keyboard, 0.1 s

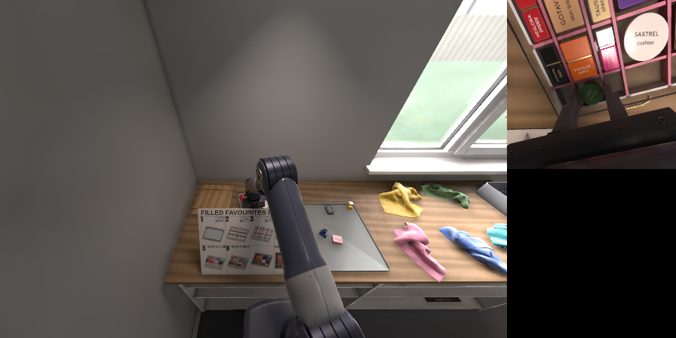R 0 785 554, 0 100 0, 97 0 26, 38. Base. Camera 825, 0 64 77, 100 0 0

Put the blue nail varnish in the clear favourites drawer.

> r11 z12
